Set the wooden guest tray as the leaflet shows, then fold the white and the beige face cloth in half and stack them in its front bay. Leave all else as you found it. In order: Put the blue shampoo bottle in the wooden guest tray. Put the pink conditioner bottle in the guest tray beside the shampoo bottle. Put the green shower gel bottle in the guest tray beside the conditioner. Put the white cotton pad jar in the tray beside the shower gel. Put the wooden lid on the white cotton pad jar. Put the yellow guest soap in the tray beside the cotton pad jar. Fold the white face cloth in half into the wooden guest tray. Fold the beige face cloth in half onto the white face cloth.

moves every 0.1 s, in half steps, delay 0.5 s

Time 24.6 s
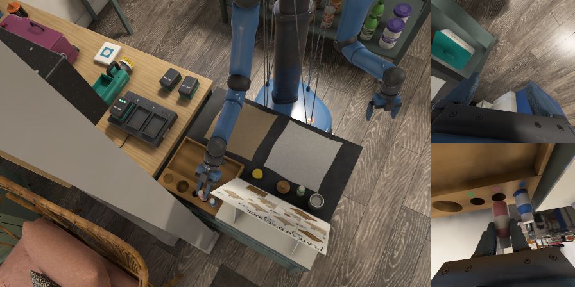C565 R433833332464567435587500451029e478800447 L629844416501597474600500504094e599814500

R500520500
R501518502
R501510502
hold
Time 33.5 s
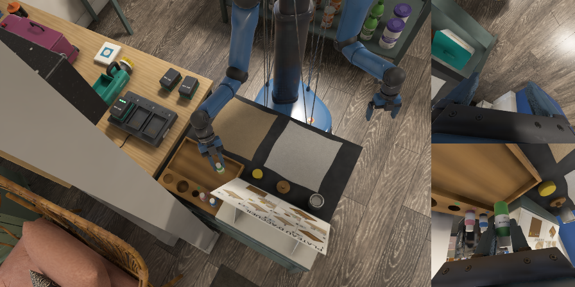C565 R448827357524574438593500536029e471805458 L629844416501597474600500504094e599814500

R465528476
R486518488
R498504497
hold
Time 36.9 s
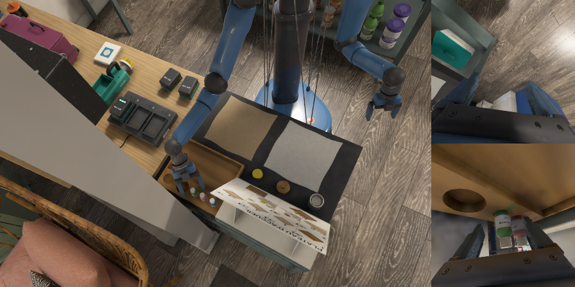C565 R423843339524574437594500535078e455787440 L629844416501597474600500504094e599814500

R507432524
R537444528500504500500
R565458530499508498500
R585472530497510500500
R592480530497510500500
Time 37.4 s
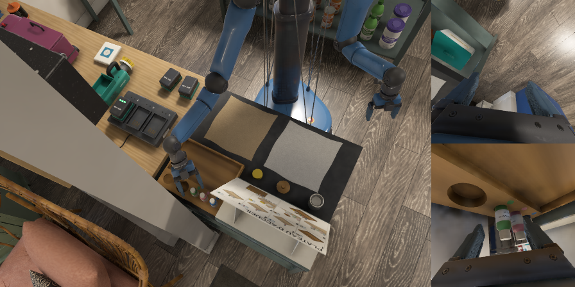C565 R422836340523574437594500535078e456790443 L629844416501597474600500504094e599814500

R599486528497510500500
R598488524497510500500
R599488518498510497500
R600490513498510497500
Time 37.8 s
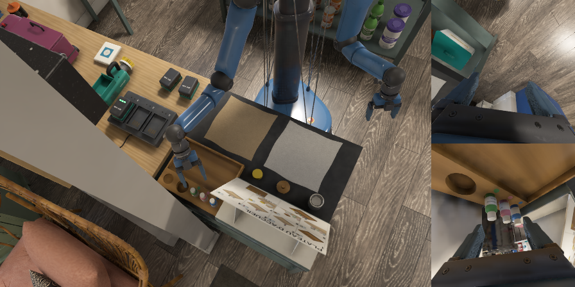C565 R432824347521574436595500530078e465799451 L629844416501597474600500504094e599814500

R599492508497510500500
R600494503497510500500
R601498497497512500500
R600502493497512500500
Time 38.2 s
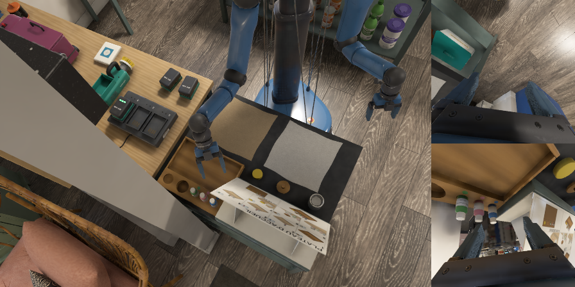C565 R454821353515573433597500522078e478807461 L629844416501597474600500504094e599814500

R600504488497510500500
R599506484497510500500
R597510478499510498500
R595512474499510498500
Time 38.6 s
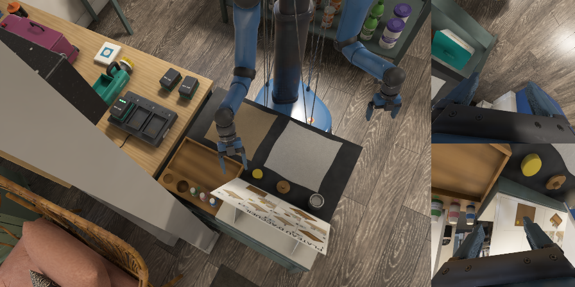C565 R476819354509571430599500514078e487810467 L629844416501597474600500504094e599814500

R594512473497510500500
R594514470497510500500
R594516470497510500500
R593516468497510500500
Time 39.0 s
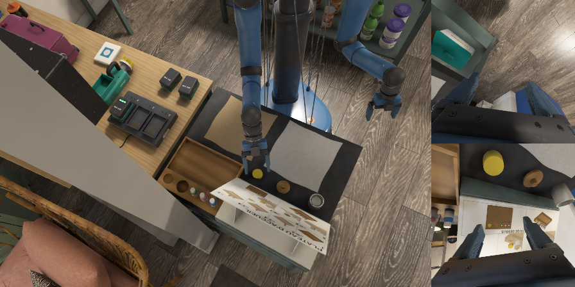C565 R498821351503570428600501505078e494810466 L629844416501597474600500504094e599814500

R594516467500510500500
R593516466500510500500
R592516467497510500500
R584518470497510500500
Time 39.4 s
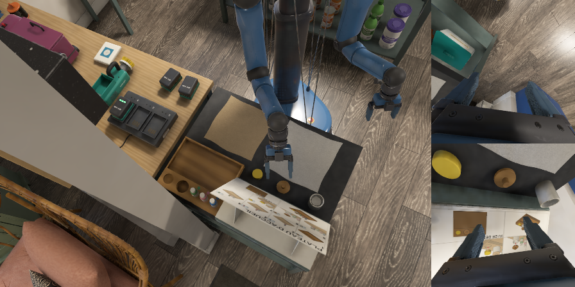C565 R519824344497568427600500496078e502807460 L629844416501597474600500504094e599814500

R561526479499506498500
R536532489499504498500
R515522497
L498498501
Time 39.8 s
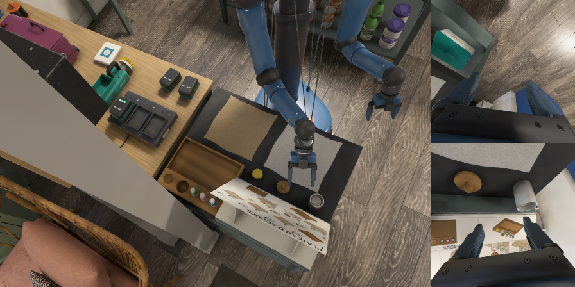C565 R540828336491568427599501488078e513800450 L629844416501597474600500504094e599814500

hold
hold
R495512486
R493526473
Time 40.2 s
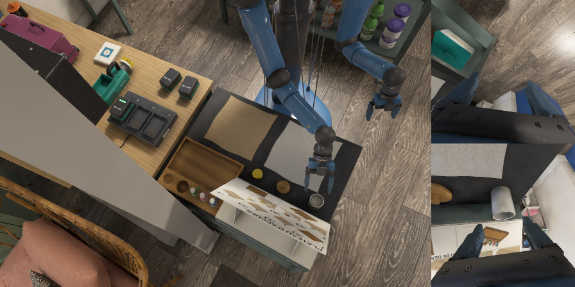C565 R552834332487567426599500483078e520795445 L629844416501597474600500504094e599814500

R494536470
R496542473
R495538479
R496530483
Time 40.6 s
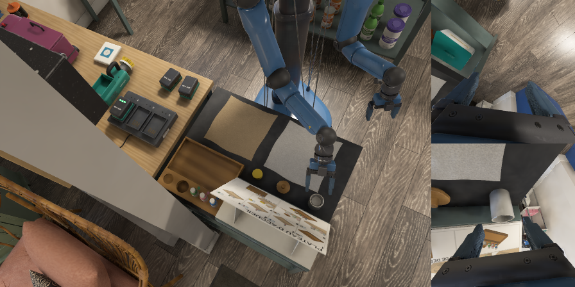C565 R552834332488567426599500483078e520795444 L629844416501597474600500504094e599814500

R499518491
hold
hold
hold
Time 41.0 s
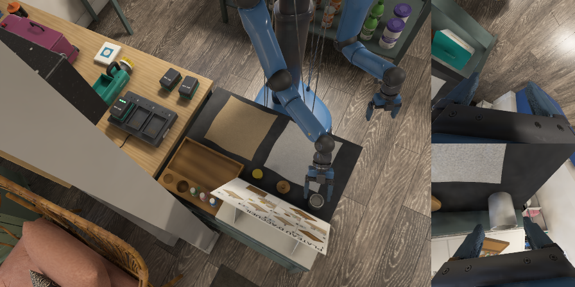C565 R551843326488567426599500483078e521790438 L629844416501597474600500504094e599814500

R500498500500500500471
hold
hold
hold
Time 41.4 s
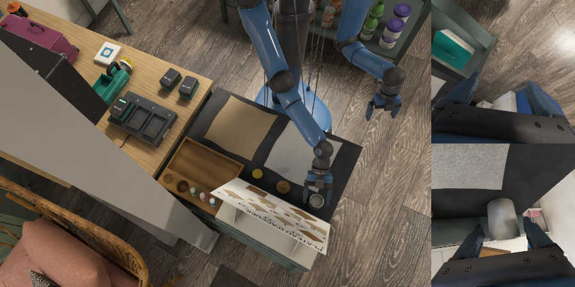C565 R550846324488567426599500483078e522788436 L629844416501597474600500504094e599814500

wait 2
R498500501
hold
R498500501500500500492
hold
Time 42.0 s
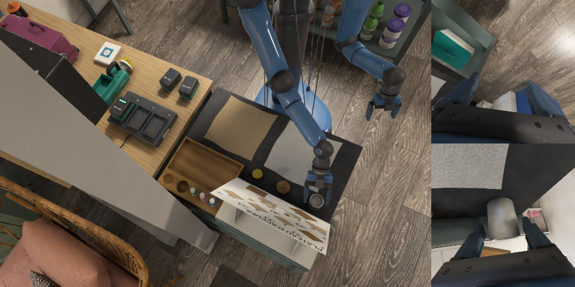C565 R550846324488567426599500483060e522788436 L629844416501597474600500504094e599814500

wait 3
R500502500
hold
hold
R496476501502500499504
R489452505
R465446523500502500500
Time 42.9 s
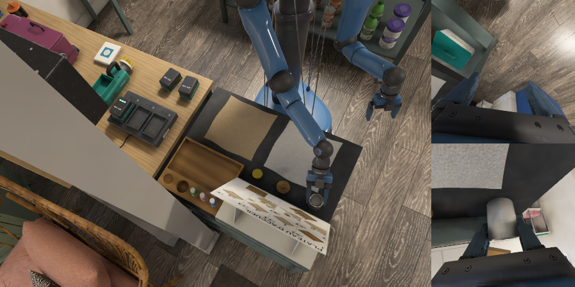C565 R550846324488566426599500484055e522788436 L629844416501597474600500504094e599814500

R434456542
R417464552498502501500
R412468555498504501500
R409470555
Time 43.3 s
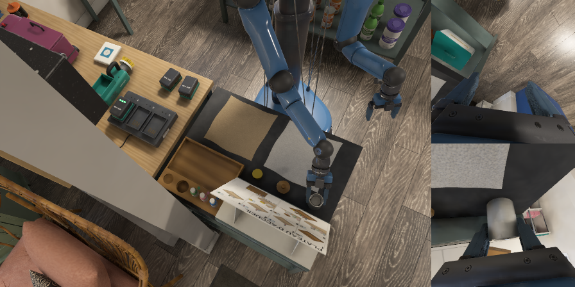C565 R550842324488567427599499483055e520790438 L629844416501597474600500504094e599814500

R409472552500504500500
R409472552500504500500
R408472550500504500500
R406474550500504500500
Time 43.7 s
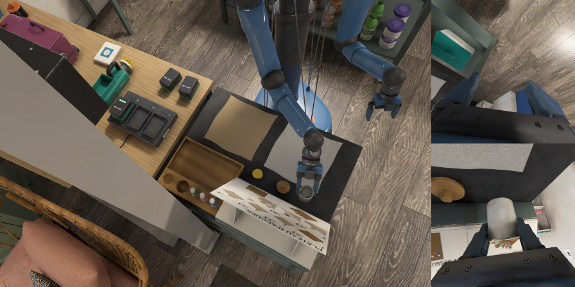C565 R535833333487567427598500482055e510802451 L629844416501597474600500504094e599814500

R406474550500506503500
R405476546
R402478542500504500500
R399482537500504500500
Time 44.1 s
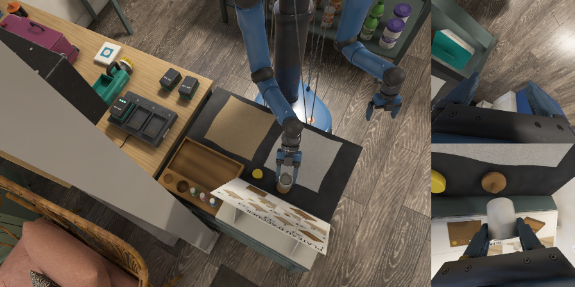C565 R515827345485567427598499480055e501809463 L629844416501597474600500504094e599814500

R397488531500506500500
R396492523
R394496517501504502500
R393502508500506503500
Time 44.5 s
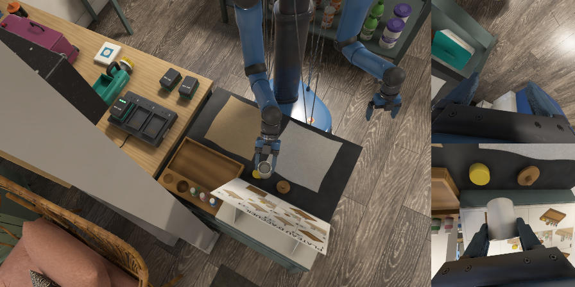C565 R494822356483567428597500477055e494812473 L629844416501597474600500504094e599814500

R392506500
R395510494500504500500
R395512487500506500500
R398516477
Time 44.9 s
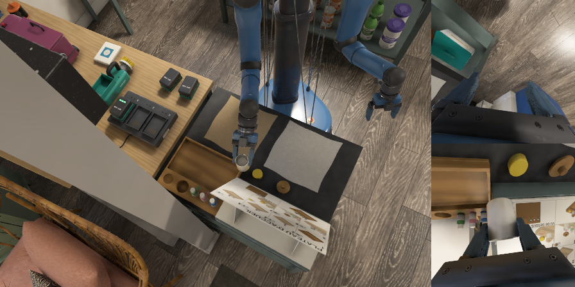C565 R471819362481567429597499474055e490813477 L629844416501597474600500504094e599814500

R399520469500504500500
R403522464500504500500
R405524460500504500500
R407524458501504502500
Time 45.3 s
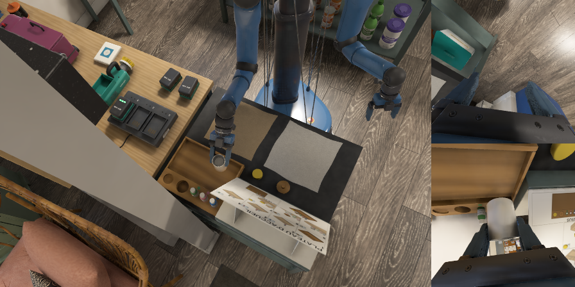C565 R448821362479567429596500471055e484811472 L629844416501597474600500504094e599814500

R412524462501504502500
R436530472
R464534484
R485522493
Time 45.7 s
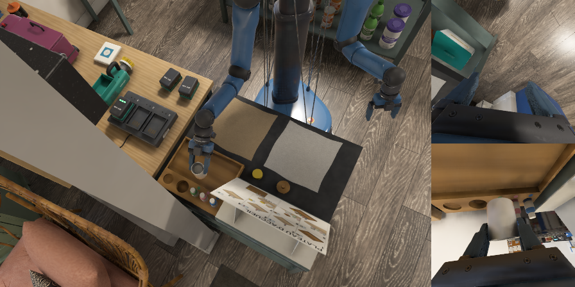C565 R425826355477567430595500469055e475807462 L629844416501597474600500504094e599814500

hold
hold
hold
hold
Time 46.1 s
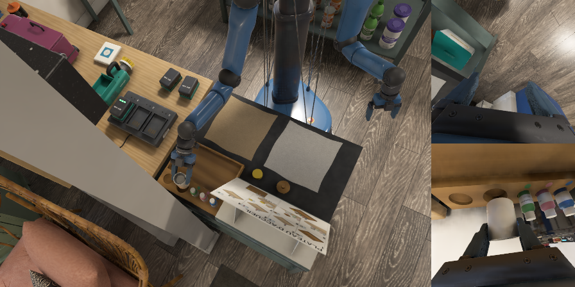C565 R408833348475568431594500467055e466801454 L629844416501597474600500504094e599814500

R502500499
hold
R503498500
hold
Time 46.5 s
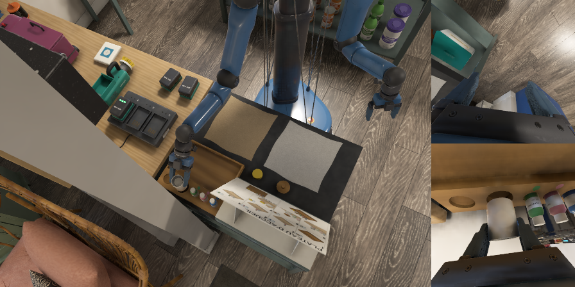C565 R407835347475568431594500467055e466801454 L629844416501597474600500504094e599814500

hold
hold
R500510500
R500522500
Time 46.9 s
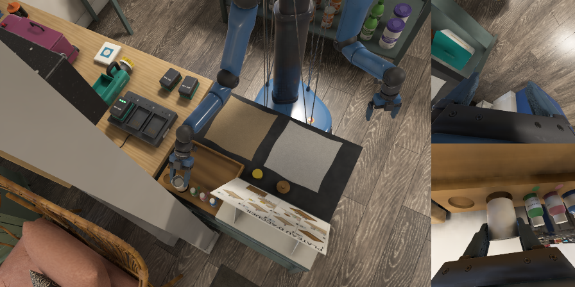C565 R407835347475568431594500467055e466801454 L629844416501597474600500504094e599814500

R501526502
R501526502
R500524500
R502528503
R502522503
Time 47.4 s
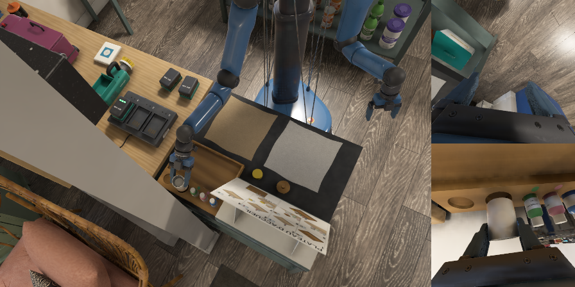C565 R408836347475568431594500467055e467801454 L629844416501597474600500504094e599814500

hold
hold
hold
R500500503500500500510
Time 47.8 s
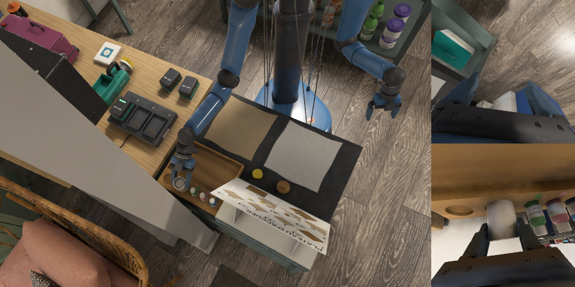C565 R408842347475567430594501467055e467801454 L629844416501597474600500504094e599814500

hold
hold
hold
R500498500
hold
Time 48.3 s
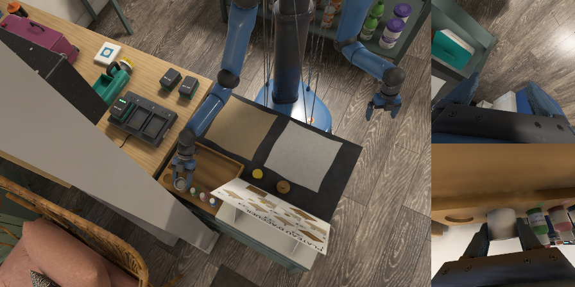C565 R408844347475567430594501467055e467801454 L629844416501597474600500504094e599814500

R502484503
R504462512
R513446522502500499500
R528440529
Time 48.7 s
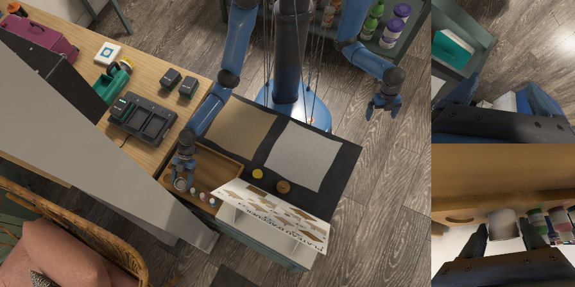C565 R408844347475567430594500467065e467802455 L629844416501597474600500504094e599814500

R552452532505502497500
R579476532509502496500
R599492533512500496500
R605498531514500495500
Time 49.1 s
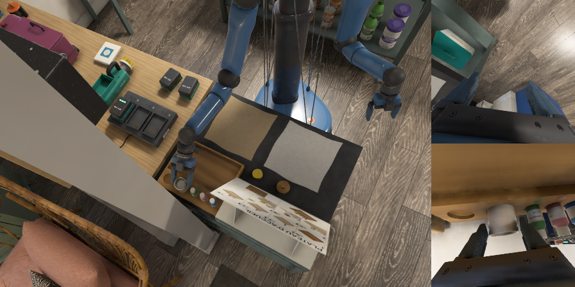C565 R408838349475567430594500467065e468803457 L629844416501597474600500504094e599814500

R607498527514502495500
R607500522514502495500
R609502518515500494500
R610504513514500492500
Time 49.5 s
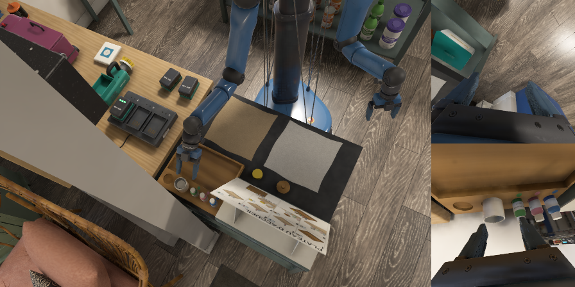C565 R422830356476571434594500466065e476807463 L629844416501597474600500504094e599814500

R608506504513500494500
R610508496514500495500
R608510487515498494500
R605512479515498494500
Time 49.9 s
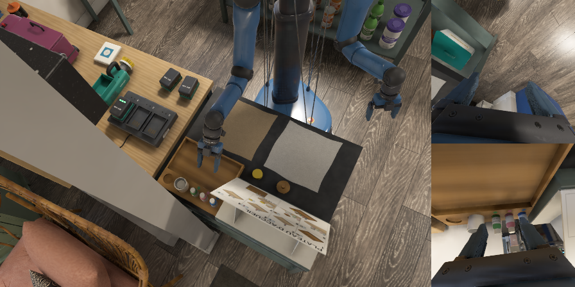C565 R445829362478578442593501464065e484810467 L629844416501597474600500504094e599814500

R602514474513500494500
R602514471513498494500
R600516468513498494500
R601516465514498495500
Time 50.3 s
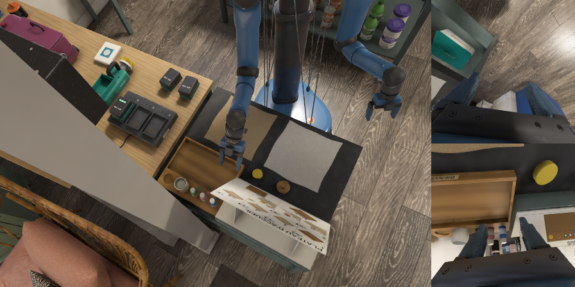C565 R470831362481585451593500464065e490809464 L629844416501597474600500504094e599814500

R601516465514498495500
R598514465511498495500
R581520469508498494500
R554530479507498495500
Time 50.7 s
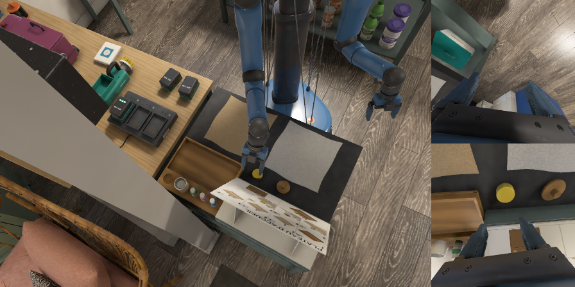C565 R493834356485590460594500465065e496805454 L629844416501597474600500504094e599814500

R527528490
hold
R501502502
R498500501500500500500
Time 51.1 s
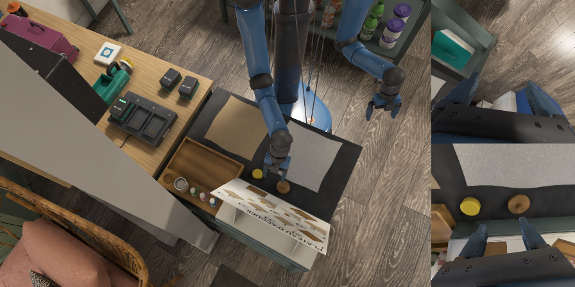C565 R514838348488594468594500466065e504798442 L629844416501597474600500504094e599814500

hold
R500498500
R499510496500500500486
R496528488
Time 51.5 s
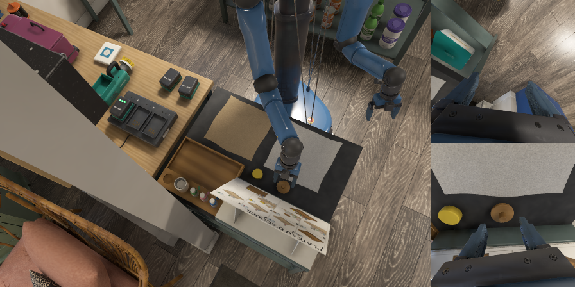C565 R520842346490595470594500466065e506796440 L629844416501597474600500504094e599814500

R494540487
R495542489
R498532494
R499514498
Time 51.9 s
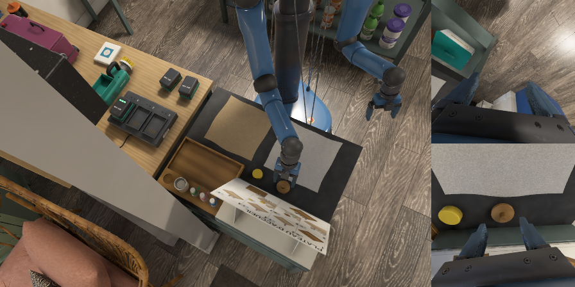C565 R520843346489595471594500466065e506796440 L629844416501597474600500504094e599814500

hold
hold
hold
hold
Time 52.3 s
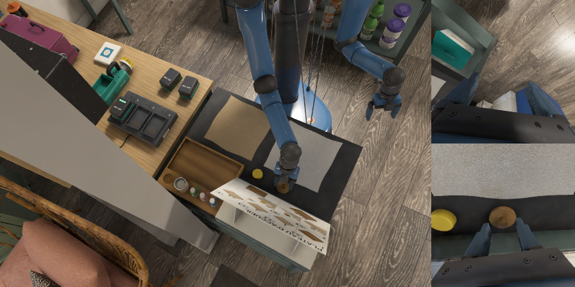C565 R519851343489595471594500466051e506794438 L629844416501597474600500504094e599814500

hold
hold
R498500501
hold
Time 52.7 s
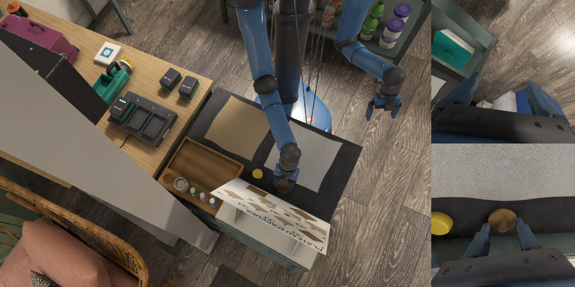C565 R519852343489595471594500466051e506795438 L629844416501597474600500504094e599814500

hold
R500498500
R500498500500500500461
hold
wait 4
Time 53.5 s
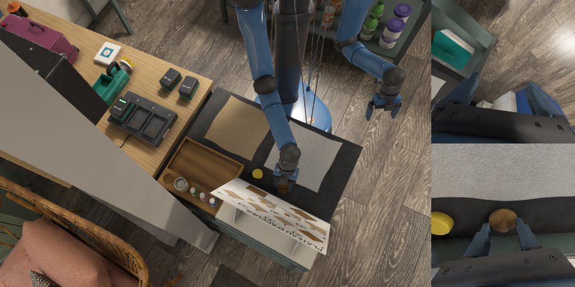C565 R519852343489595471594500467051e506795438 L629844416501597474600500504094e599814500

hold
hold
hold
R500500500500500500493
hold
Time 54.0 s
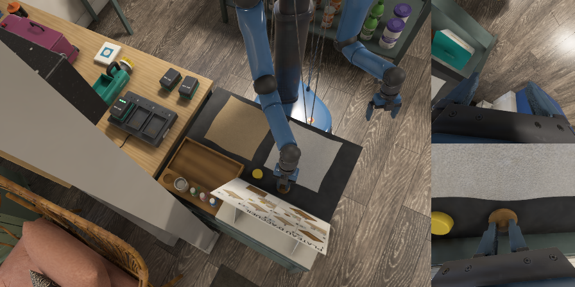C565 R519852343490595471594500467017e506795438 L629844416501597474600500504094e599814500

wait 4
R498476501
R492454506
R469456522
R443468541
R425476551
R419482555
R417484552
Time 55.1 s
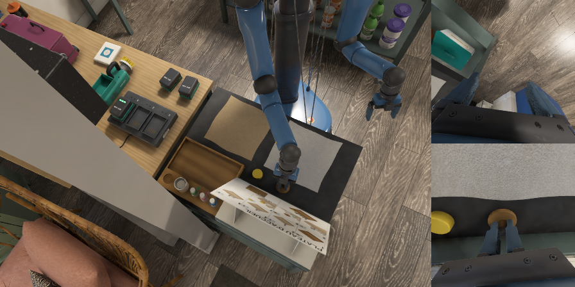C565 R518848343490595470594500467017e505795439 L629844416501597474600500504094e599814500

R416484547
R414484544
R411484541
R408484533
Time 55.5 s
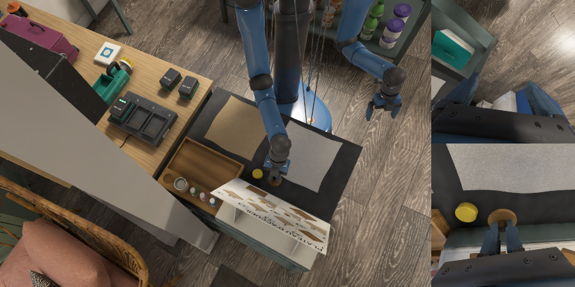C565 R505842352490595470594500467017e498803449 L629844416501597474600500504094e599814500

R405484526
R404482517
R404482507
R405482494
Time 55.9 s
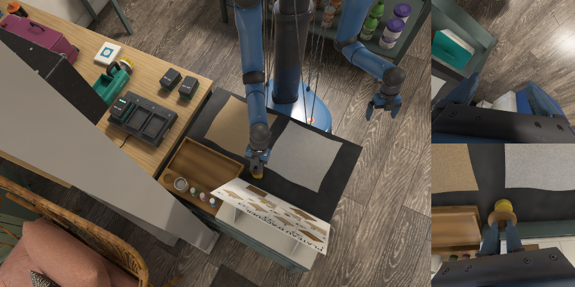C565 R486838363490595470594500467017e491807457 L629844416501597474600500504094e599814500

R404484482
R405484474
R406484468
R408484464
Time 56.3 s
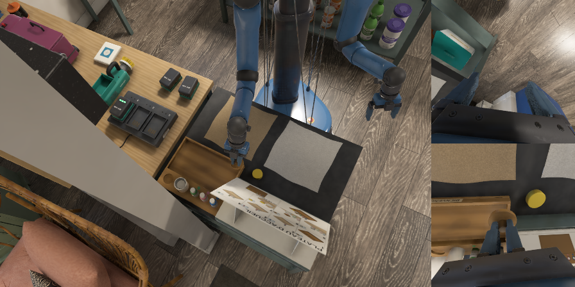C565 R465834368490595471594500467017e485807458 L629844416501597474600500504094e599814500

R410484463
R412482459
R414482458
R414484458
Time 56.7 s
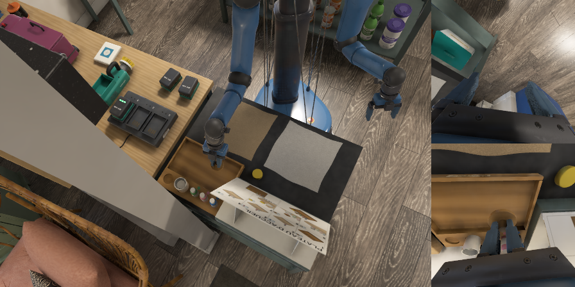C565 R444831364490595471594500467017e475801450 L629844416501597474600500504094e599814500

R419488459
R441502468
R464516481
R486516490
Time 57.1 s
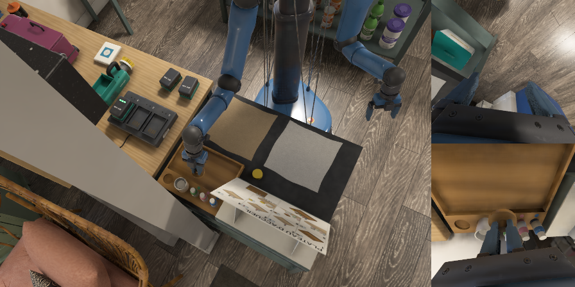C565 R424828355490595471594500466017e464791439 L629844416501597474600500504094e599814500

hold
hold
hold
R501510502
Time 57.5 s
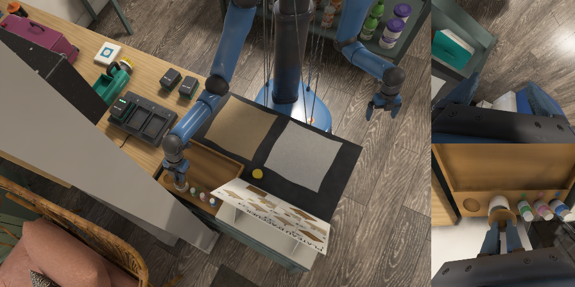C565 R408827348490595471594500467017e455780432 L629844416501597474600500504094e599814500

R503522500
R503526500
R500524500
R500518500
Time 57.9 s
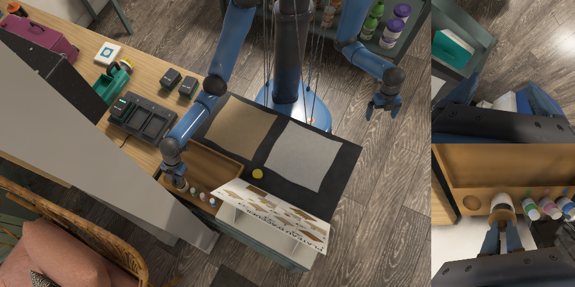C565 R407829347490595471594500466017e455779432 L629844416501597474600500504094e599814500

R501518502
R500522500
R499524498
hold
